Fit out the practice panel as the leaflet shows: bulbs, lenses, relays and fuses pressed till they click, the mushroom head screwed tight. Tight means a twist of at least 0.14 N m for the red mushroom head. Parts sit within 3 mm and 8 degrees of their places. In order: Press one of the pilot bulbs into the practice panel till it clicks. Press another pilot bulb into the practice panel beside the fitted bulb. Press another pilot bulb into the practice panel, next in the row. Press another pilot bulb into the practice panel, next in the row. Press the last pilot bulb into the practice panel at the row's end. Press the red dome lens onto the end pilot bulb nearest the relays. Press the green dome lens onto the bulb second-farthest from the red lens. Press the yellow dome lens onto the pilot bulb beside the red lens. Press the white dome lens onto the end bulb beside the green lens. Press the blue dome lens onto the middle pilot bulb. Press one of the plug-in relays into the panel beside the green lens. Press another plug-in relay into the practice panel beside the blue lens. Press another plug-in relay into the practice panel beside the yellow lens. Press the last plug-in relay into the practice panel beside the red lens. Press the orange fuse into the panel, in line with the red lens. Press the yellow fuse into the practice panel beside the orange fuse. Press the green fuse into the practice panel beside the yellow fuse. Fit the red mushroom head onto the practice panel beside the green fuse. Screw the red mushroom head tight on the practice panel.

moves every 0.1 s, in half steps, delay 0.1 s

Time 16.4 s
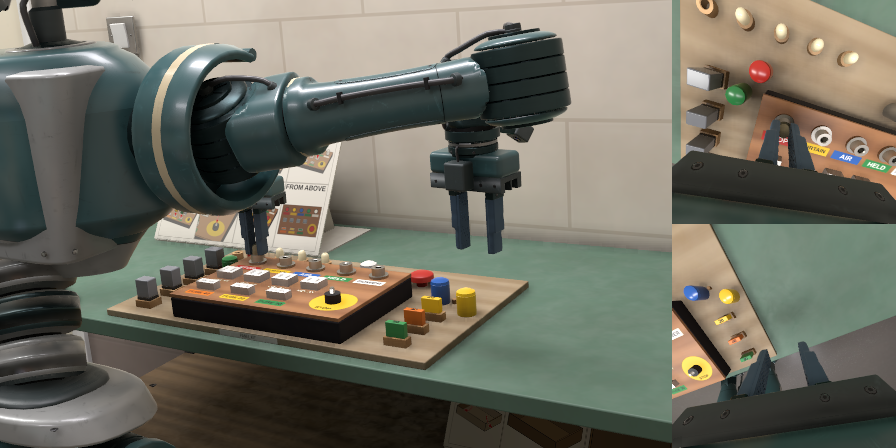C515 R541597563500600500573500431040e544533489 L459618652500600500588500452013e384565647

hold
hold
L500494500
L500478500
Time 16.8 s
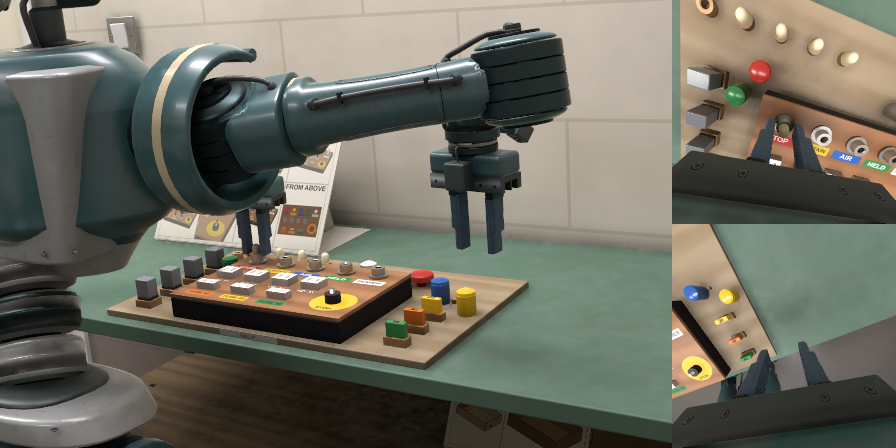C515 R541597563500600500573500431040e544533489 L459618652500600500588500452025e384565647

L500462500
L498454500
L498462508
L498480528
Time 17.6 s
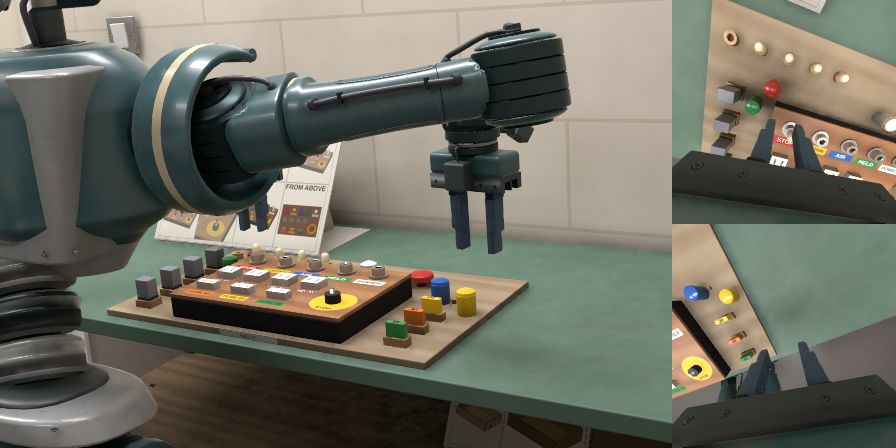C515 R541597563500600500573500431040e544533489 L458610662500600499588500452025e384561649

L491538588
L491540582
L493536570502500500500
L497528550
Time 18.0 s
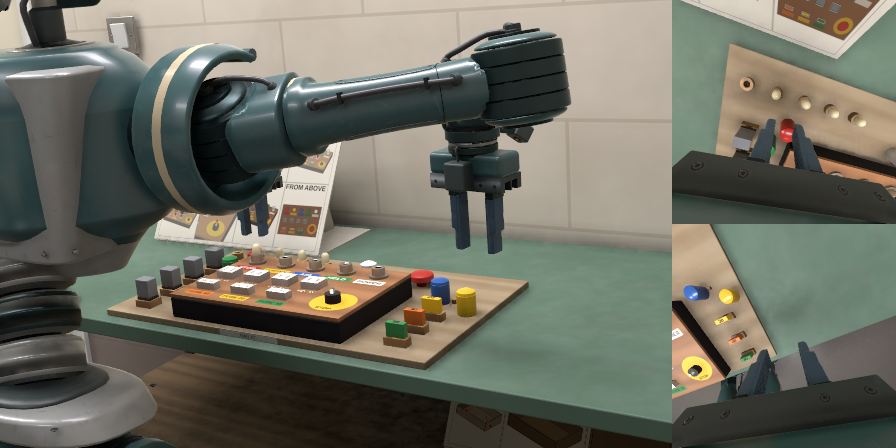C515 R541597563500600500573500431040e544533489 L456618680500600499588499453025e389562648

L498518528
L500510514
hold
hold
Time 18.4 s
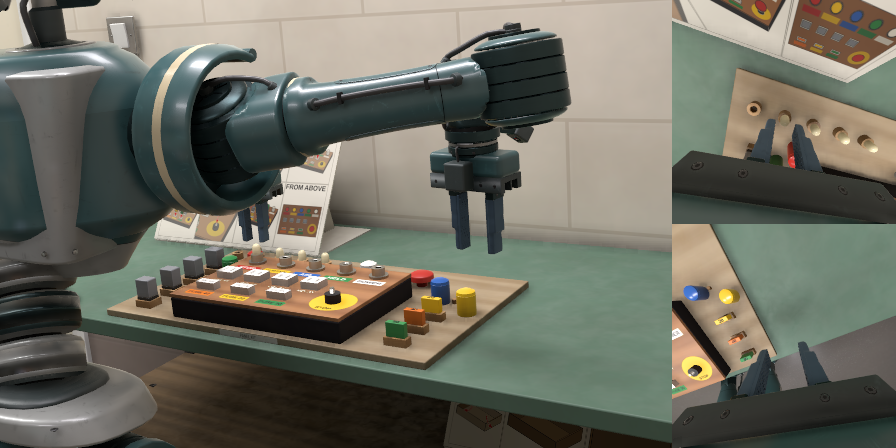C515 R541597563500600500573500431040e544533489 L455622687500600499588499452025e393563647

L500500500
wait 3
L500510500
L502522500
L502528500
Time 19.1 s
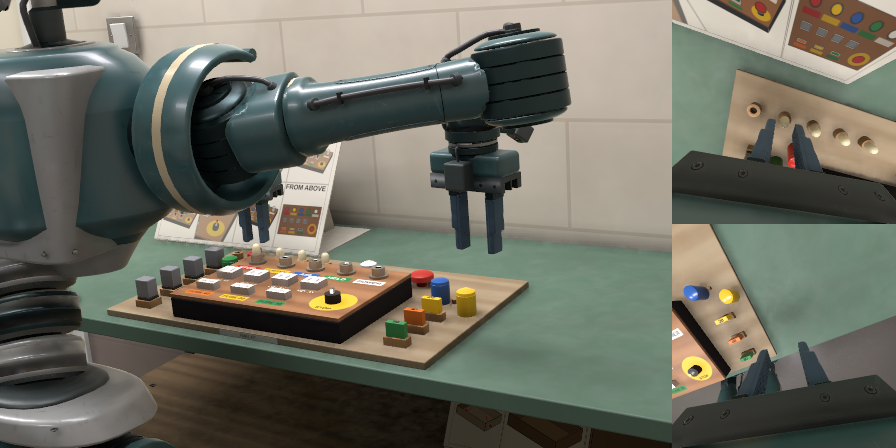C515 R541597563500600500573500431040e544533489 L455623688500600500588500453025e393563646

L502528500
L500520500
L500510500
hold
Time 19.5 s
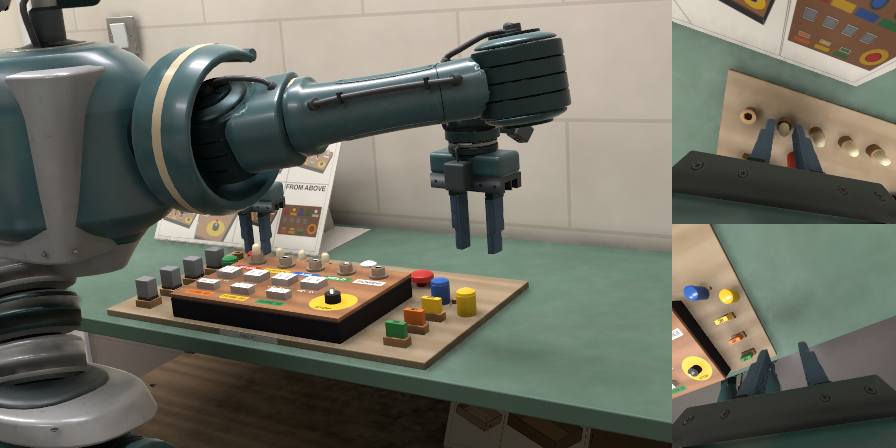C515 R541597563500600500573500431040e544533489 L456628688500600500588500453025e394565645

hold
L500500500500500500496
hold
L500500502500500500496
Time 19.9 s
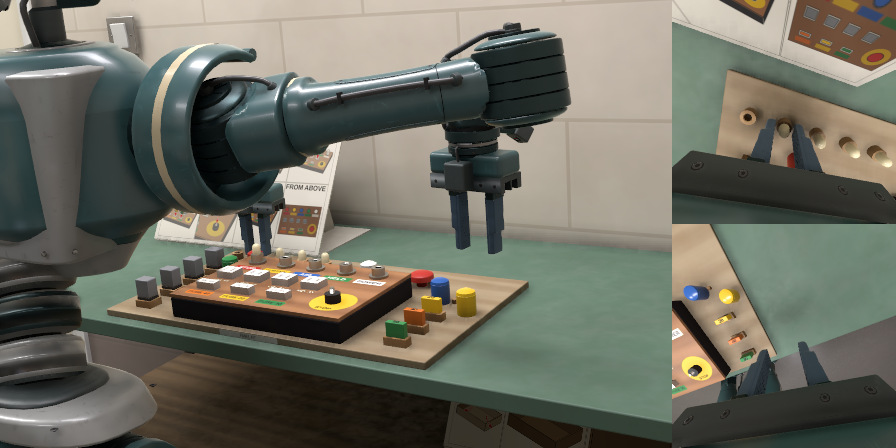C515 R541597563500600500573500431040e544533489 L456629688500600500588500453021e394565645

hold
L500500500500500500496
hold
L500500500500500500496
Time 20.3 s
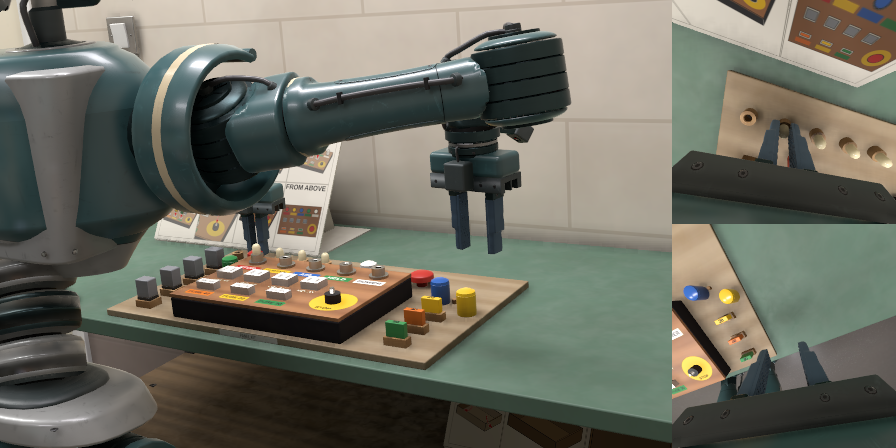C515 R541597563500600500573500431040e544533489 L456629688500600500588500453014e394565645

hold
L500496500
L500482500
L500464500e492478508
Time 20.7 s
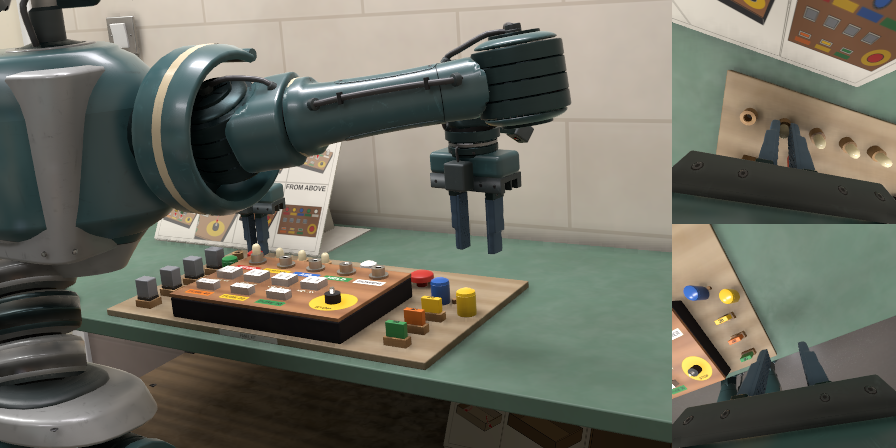C515 R541597563500600500573500431040e544533489 L456628688500600500588500452013e394565645

L502444492
L508432480
L515432460
L523444436
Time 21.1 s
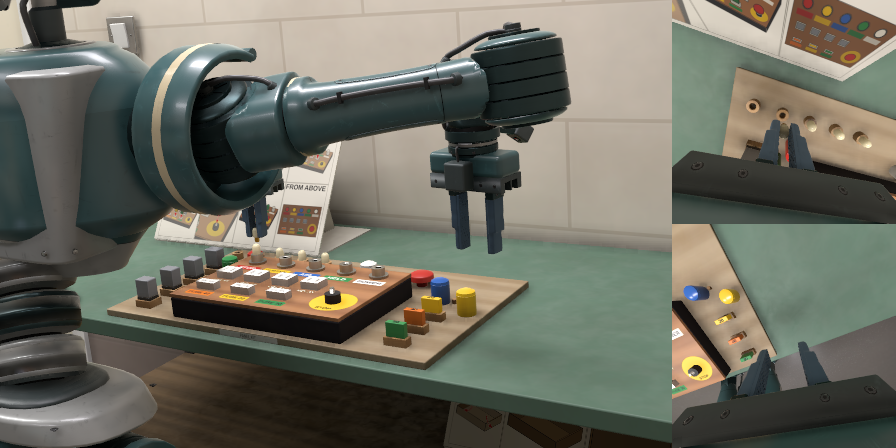C515 R541597563500600500573500431040e544533489 L456617686500600500588500452013e392560647

L529464418
L533480406
L535496400e508508496
L535504402e516510494
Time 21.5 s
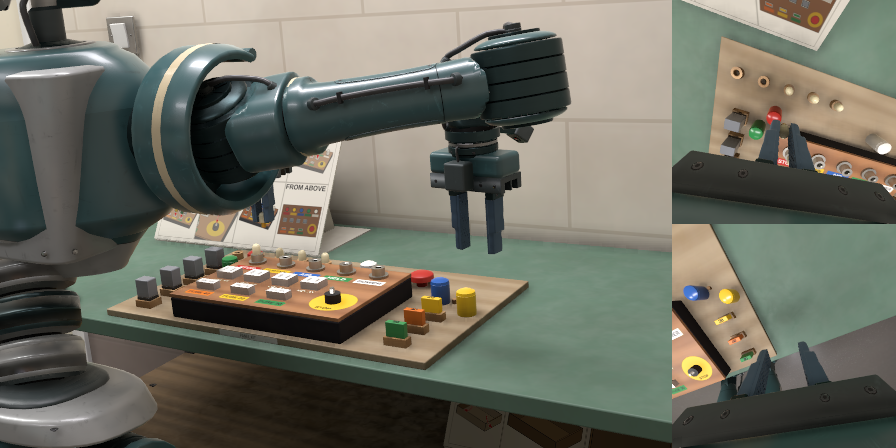C515 R541597563500600500573500431040e544533489 L461609672500600500588500452013e391560648

L535514404e522512492
L533520412
L523520434
L513516460
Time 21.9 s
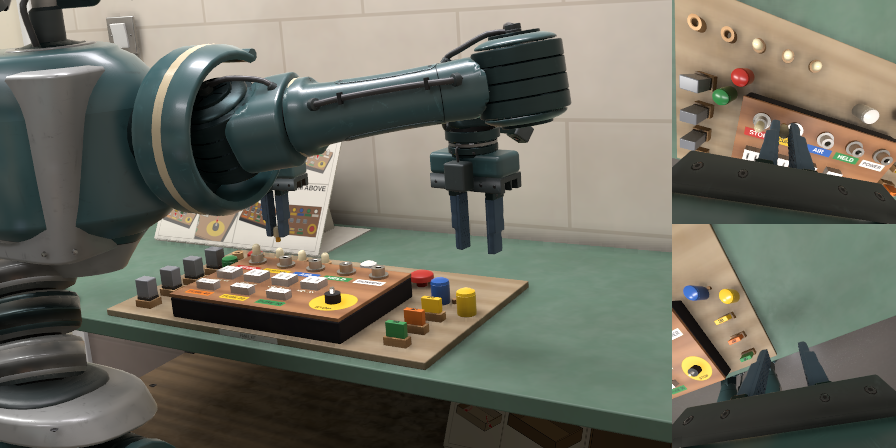C515 R541597563500600500573500431040e544533489 L469610651500600500588500452013e395562646

L508510480
hold
hold
hold
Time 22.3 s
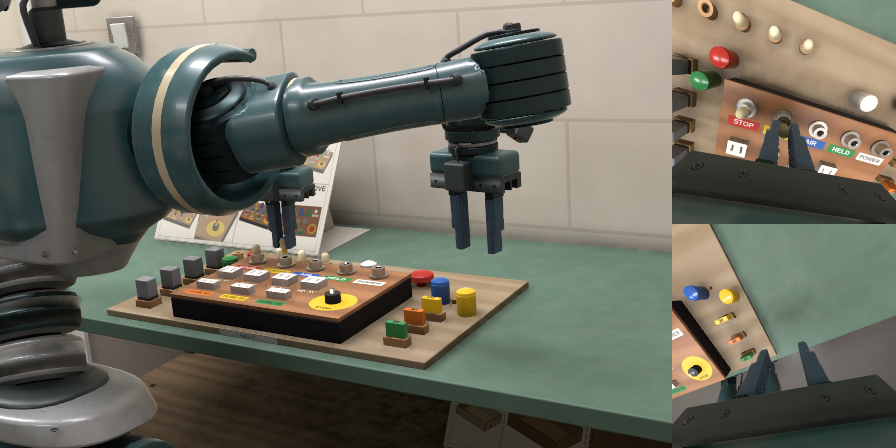C515 R541597563500600500573500431040e544533489 L471613643500600500588500452013e397564645

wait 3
L500502500
L498506500
L498510502
L498510502
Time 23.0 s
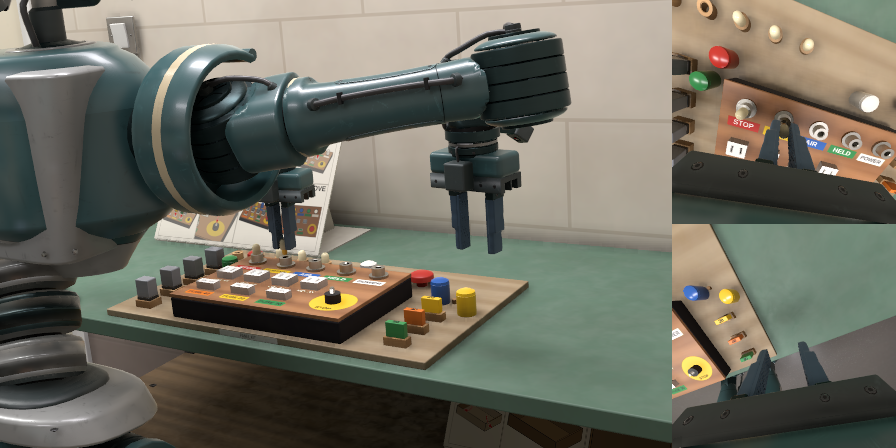C515 R541597563500600500573500431040e544533489 L471614644500600500588500452013e397564645

L500512500
L500512498
L500512500
L500512500
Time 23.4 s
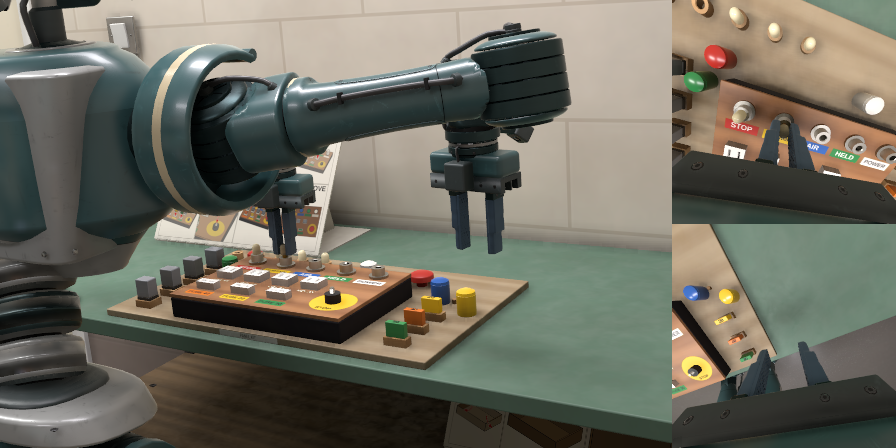C515 R541597563500600500573500431040e544533489 L471617644500600500588500452013e397565645

L500512500
L500514500
L500518500
L498524500
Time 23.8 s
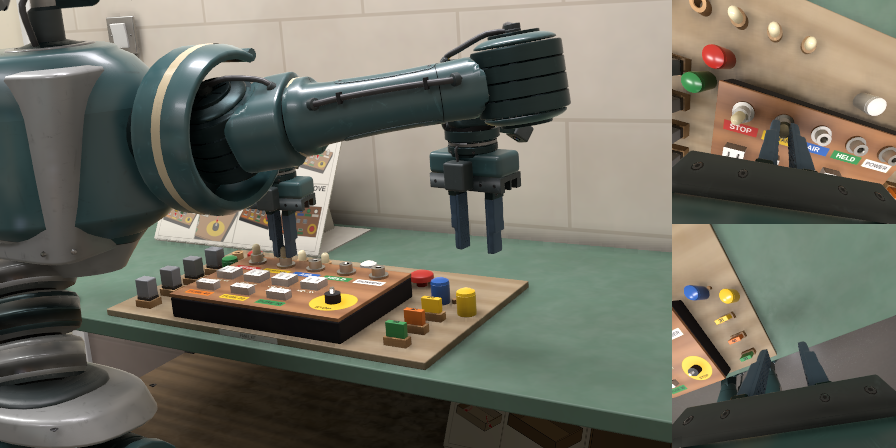C515 R541597563500600500573500431040e544533489 L471617644500600500588500452013e397566645

L498528500
L498532500
L500502502
hold
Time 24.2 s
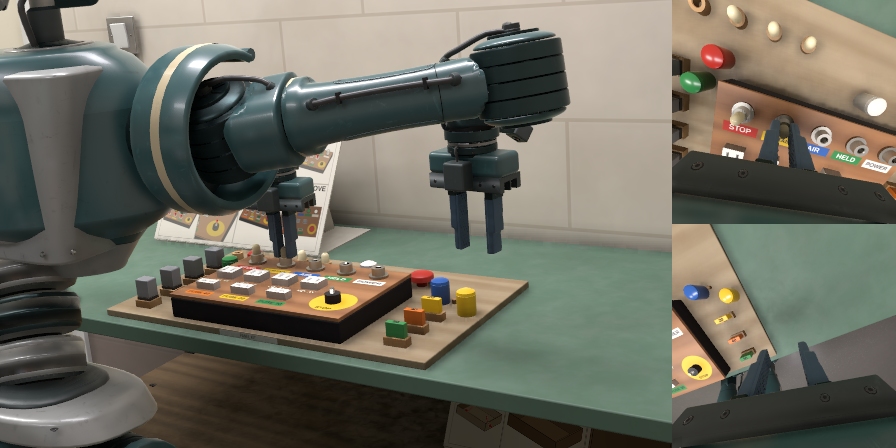C515 R541597563500600500573500431040e544533489 L471618644500600500588500452013e397566644

L500502500
hold
L500502500500500500500
hold
hold
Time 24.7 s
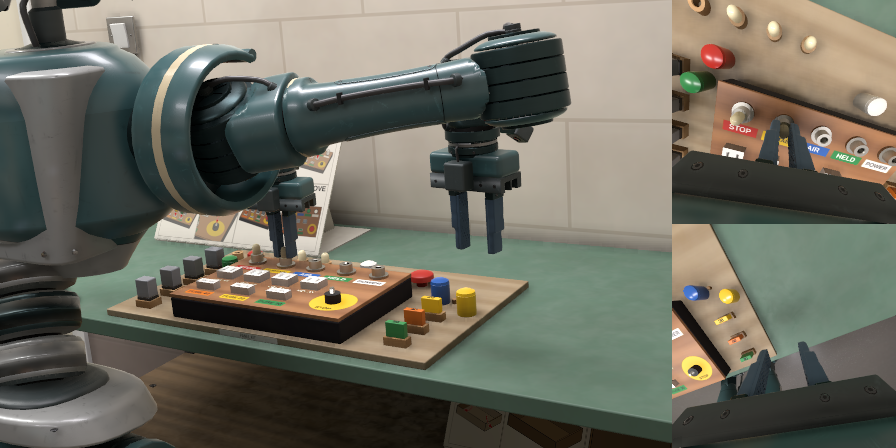C515 R541597563500600500573500431040e544533489 L471618644500600500588500452013e397566644

L498498500
L498496500
hold
hold
L500500500
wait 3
L498500500500500500511
hold
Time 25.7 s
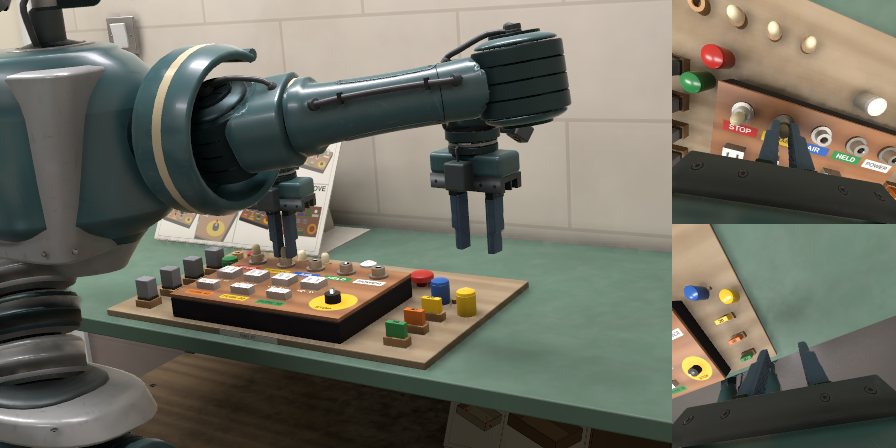C515 R541597563500600500573500431040e544533489 L471618644500600500588500452013e397566644

hold
hold
L502496500
L500482500
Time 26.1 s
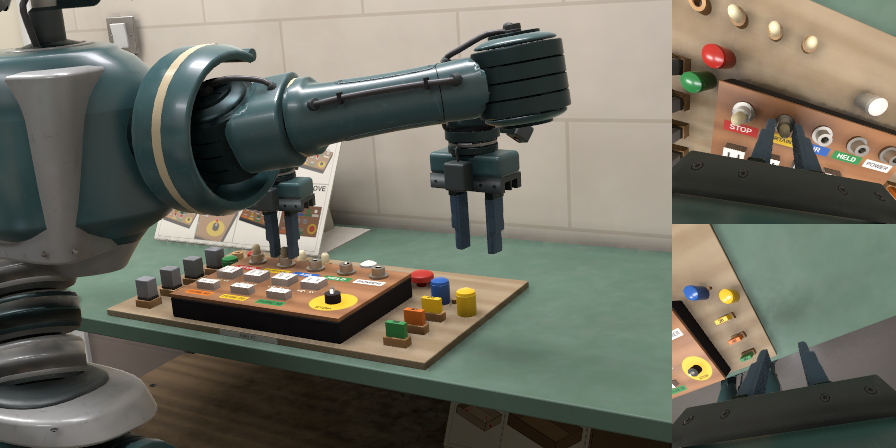C515 R541597563500600500573500431040e544533489 L471618644500600500588500452024e396566645

L500464500
L500454502
L500452506
L496468524
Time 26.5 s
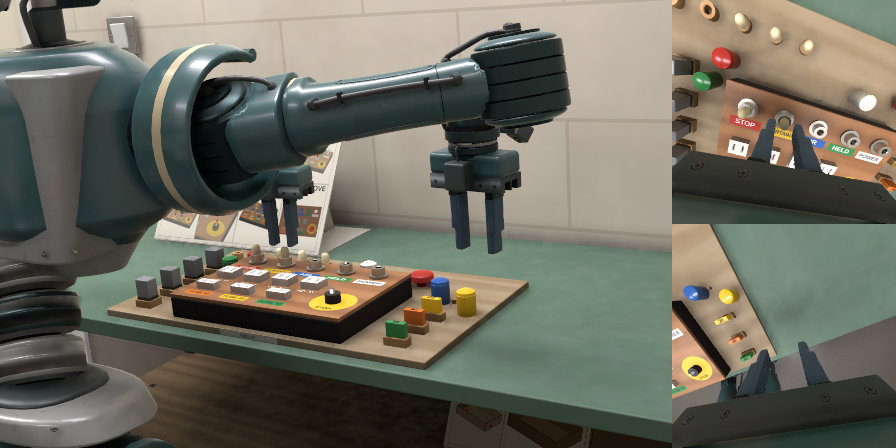C515 R541597563500600500573500431040e544533489 L471612644500600500588500452024e397564645

L495488546
L491510568
L487526584
L485536592
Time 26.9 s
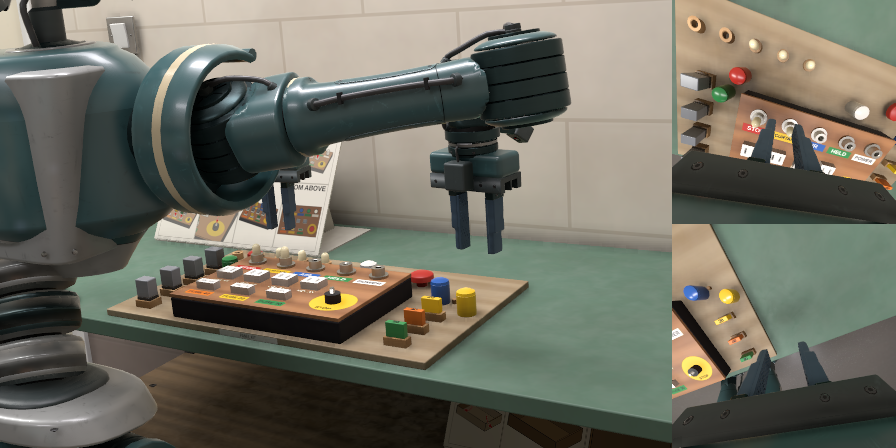C515 R541597563500600500573500431040e544533489 L470608653500600499588499452024e396561646

L485542592
L487544586
L489544578502500500500
L493536558
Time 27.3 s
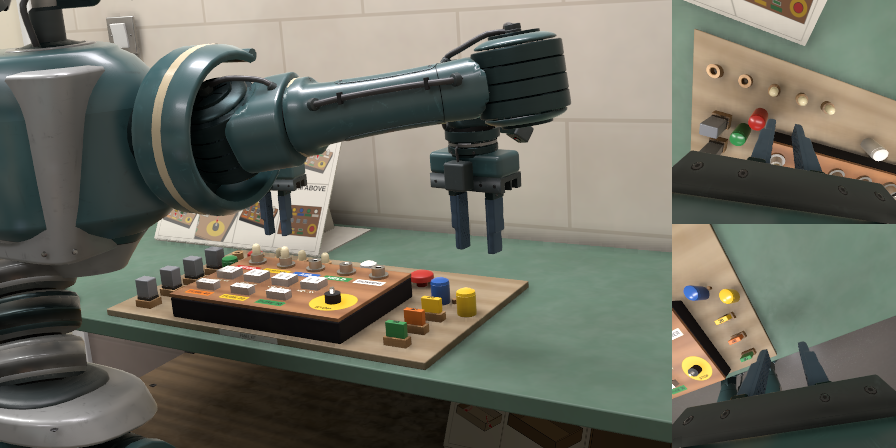C515 R541597563500600500573500431040e544533489 L467616672500600499588499452024e397562646

L496526536
L498514516
L500504506
L500500502
